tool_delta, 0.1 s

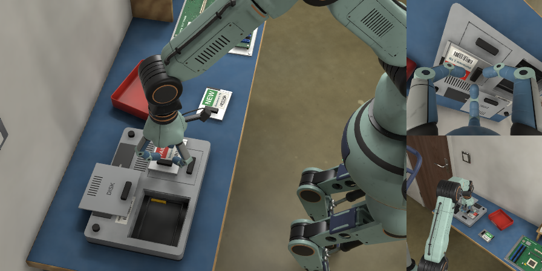R -82 990 689, 1 100 0, -22 0 -98, 34, tips 0 -26 132, 22 13 132, -21 12 132. Base. Camera 1052, 0 80 60, 100 0 0

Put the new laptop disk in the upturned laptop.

R515453495500500503501t500500500i500500500m500500500
